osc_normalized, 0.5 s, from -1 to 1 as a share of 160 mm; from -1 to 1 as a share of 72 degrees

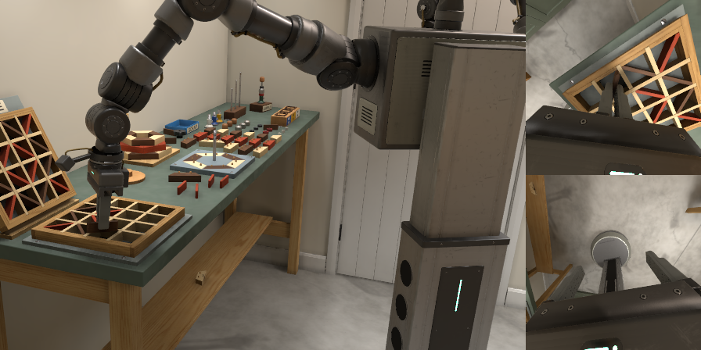R 367 -121 303, 0 0 -100, 0 -100 0, 110. L -94 785 56, -3 8 -100, 95 32 0, 6. Base. Camera -1171 665 505, 93 -18 -30, -18 -98 5

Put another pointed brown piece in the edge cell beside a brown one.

[0.000, 0.000, 0.000, 0.000, 0.000, 0.000, -1.00, 0.001, -0.008, -0.060, -0.038, -0.013, -0.001, 1.00, 0.000, 0.000, 0.000]
